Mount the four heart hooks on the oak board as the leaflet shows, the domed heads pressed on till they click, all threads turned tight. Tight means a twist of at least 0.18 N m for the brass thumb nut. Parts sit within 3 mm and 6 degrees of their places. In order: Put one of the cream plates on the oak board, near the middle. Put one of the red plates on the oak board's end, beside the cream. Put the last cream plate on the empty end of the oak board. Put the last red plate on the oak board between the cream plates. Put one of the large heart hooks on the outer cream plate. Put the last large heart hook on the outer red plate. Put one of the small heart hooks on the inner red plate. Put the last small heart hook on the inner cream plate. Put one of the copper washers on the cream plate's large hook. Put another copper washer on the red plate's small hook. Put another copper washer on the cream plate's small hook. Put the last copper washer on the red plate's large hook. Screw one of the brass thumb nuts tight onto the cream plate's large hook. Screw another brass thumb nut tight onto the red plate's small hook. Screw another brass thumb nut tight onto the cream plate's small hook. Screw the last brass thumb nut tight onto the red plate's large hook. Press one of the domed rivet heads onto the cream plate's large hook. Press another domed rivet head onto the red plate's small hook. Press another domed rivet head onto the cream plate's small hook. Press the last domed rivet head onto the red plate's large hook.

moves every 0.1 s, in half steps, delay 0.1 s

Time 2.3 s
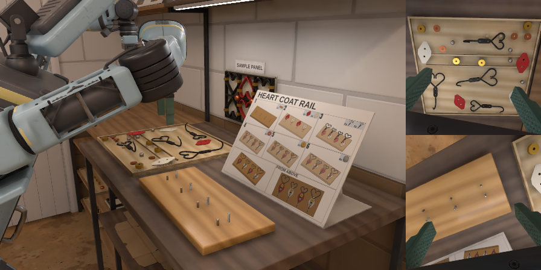C517 R472562491500600499469501595110e476519414 L433538577500600500469500595110e357499575

hold
R500498500 L500502500
R500492500e502504502 Le500496502
R500484500e503504504 Le498490502
R500478500e501496504 L502502500e498484502
R500474500500500498500e498488502 Le499480504
R500468500e496480501 Le497474507
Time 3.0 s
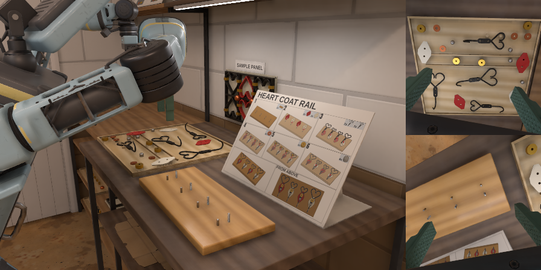C517 R472559491500600499469501595110e476519415 L433538577500600500469500595110e357497575

R498464500e494472501 Le497470505
R498460500e492468499 L500504502e497468505
R500460500500500500500e490466500 Le499466504
R500458500e486462499 Le498460502
R500460498e484462499 Le500460500
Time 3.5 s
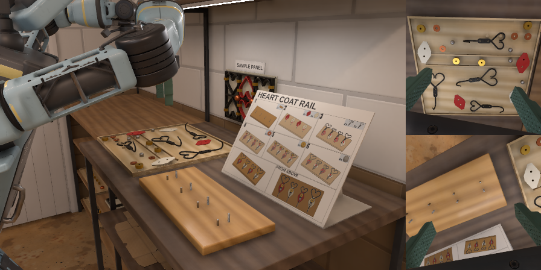C517 R471547491501600500469501595110e474511415 L433539577500600500469500595110e356489577

R500460500e482462499 Le502460498
R500466500e482466499 Le502464498
R500468500e480468500 L500498500e501466496
R500474500e482474499 Le503470495
R500480500e482480501 L500498500e501476496
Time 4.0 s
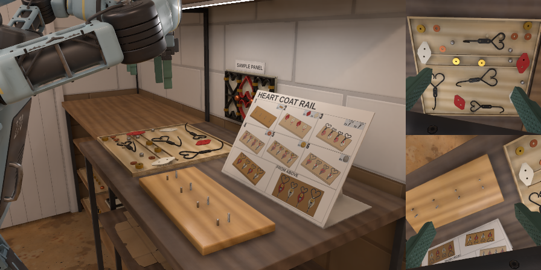C517 R471538491501600499469501595110e469501415 L433539577499600500469500595110e356478576

R502488502e486488502 L500498500e501482496
Re490494502 L500496500e499488496
R502504500500500502500
hold
L500498500
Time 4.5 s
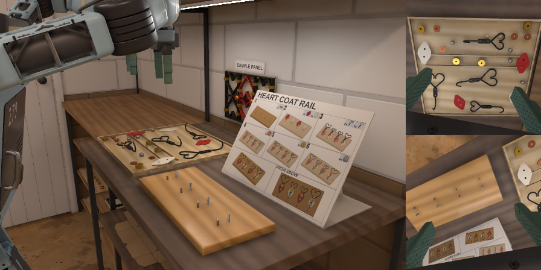C517 R472534491500600499469501595110e466498416 L433538577500600500470500595110e356474575

hold
hold
hold
L498498502
L495500505
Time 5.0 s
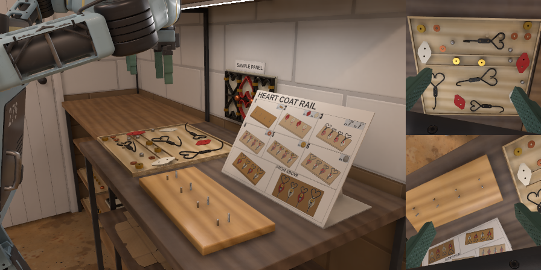C517 R472534491500600500469500595110e466498416 L433538577500600500470500595110e356474575

L490500512
L483502517500498498500
L478504522e474506505
L472508527500498498500e472508505
L469510530500498498500e467514508
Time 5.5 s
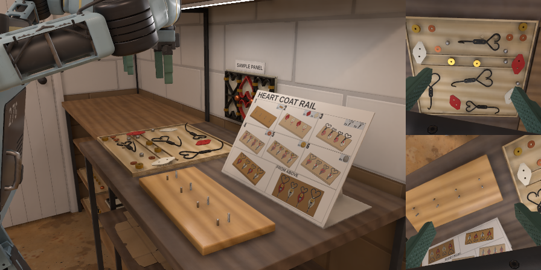C517 R472534491500600500469500595110e466498416 L429539581501600500469500595110e352476576

L465514531498498498500e463522511
L461518531e459526511
L459526530496500499500e457532512
L458530528493502497500e457536512
L460536524493502497500
